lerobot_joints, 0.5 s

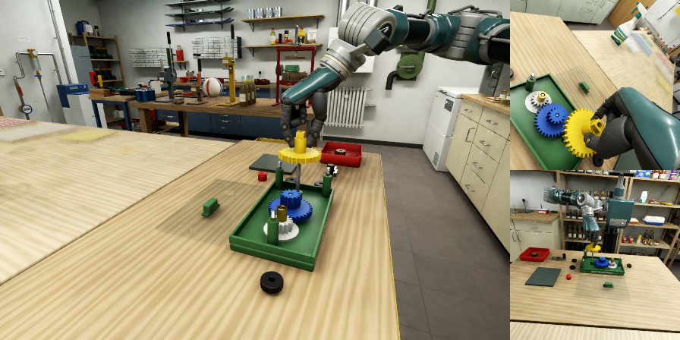R joints 120 66 -111 123 81 -58 40, 492 -165 149, 0 1 -100, 93 38 0, 8, tips 15 31 124, 15 63 125, 7 45 62, -10 43 56, -22 42 51. Torso joints 655. Base. Camera 383 331 290, 35 -86 -37, -93 -38 -1
{"j1.pos": 120.0, "j2.pos": 65.7, "j3.pos": -111.3, "j4.pos": 123.2, "j5.pos": 81.0, "j6.pos": -58.4, "j7.pos": 39.6, "grip.pos": 8, "thumb_x.pos": 15.4, "thumb_y.pos": 30.9, "thumb_z.pos": 123.7, "index_x.pos": 15.3, "index_y.pos": 62.6, "index_z.pos": 124.8, "middle_x.pos": 6.7, "middle_y.pos": 44.9, "middle_z.pos": 62.5, "ring_x.pos": -9.9, "ring_y.pos": 43.2, "ring_z.pos": 55.7, "little_x.pos": -21.8, "little_y.pos": 41.5, "little_z.pos": 50.8, "t1.pos": 654.7, "forward.pos": 0.0, "left.pos": 0.0, "turn_left.pos": 0.0}

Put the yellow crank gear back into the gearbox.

{"j1.pos": 119.0, "j2.pos": 65.9, "j3.pos": -111.5, "j4.pos": 123.0, "j5.pos": 80.7, "j6.pos": -57.3, "j7.pos": 38.4, "grip.pos": 0, "thumb_x.pos": 17.0, "thumb_y.pos": 46.2, "thumb_z.pos": 119.1, "index_x.pos": 18.2, "index_y.pos": 47.9, "index_z.pos": 120.0, "middle_x.pos": 6.7, "middle_y.pos": 44.9, "middle_z.pos": 62.4, "ring_x.pos": -10.0, "ring_y.pos": 43.5, "ring_z.pos": 55.5, "little_x.pos": -21.2, "little_y.pos": 40.7, "little_z.pos": 51.5, "t1.pos": 654.8, "forward.pos": 0.0, "left.pos": 0.0, "turn_left.pos": 0.0}
